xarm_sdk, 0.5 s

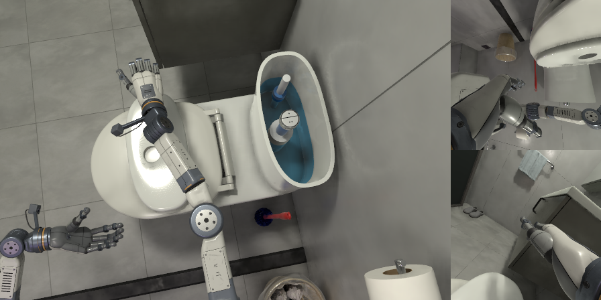R 759 -60 580, 47 12 -88, 88 5 48, 0, tips 64 96 80, 23 80 105, 4 85 112, -13 79 106, -31 69 91. L 384 88 615, 27 -89 36, 46 44 77, 96, tips 15 12 123, 21 -106 124, 4 -106 125, -13 -107 122, -28 -104 102. Camera 330 -210 1583, 18 -5 -98, -18 -98 2
right.set_servo_cartesian([759.0, -59.8, 579.5, 151.4, -4.6, 95.5])
right.set_gripper_position(0)
right.move_thumb(64.3, 95.5, 79.8)
right.move_index(23.0, 80.3, 104.9)
right.move_middle(4.5, 84.5, 111.6)
right.move_ring(-13.5, 78.5, 105.6)
right.move_little(-31.3, 69.0, 90.8)
left.set_servo_cartesian([383.9, 87.6, 614.9, 65.2, 32.0, 3.0])
left.set_gripper_position(850)
left.move_thumb(15.1, 12.0, 123.1)
left.move_index(21.1, -105.7, 124.2)
left.move_middle(4.0, -106.2, 125.3)
left.move_ring(-12.5, -106.9, 121.6)
left.move_little(-28.2, -104.4, 102.2)

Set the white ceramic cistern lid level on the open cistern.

right.set_servo_cartesian([759.0, -59.7, 542.2, 151.5, -4.6, 95.5])
right.move_thumb(64.2, 95.2, 80.1)
right.move_index(23.0, 80.9, 105.1)
right.move_middle(4.4, 84.4, 111.6)
right.move_ring(-13.6, 78.6, 105.9)
left.set_servo_cartesian([383.9, 87.5, 577.3, 65.2, 32.0, 3.0])
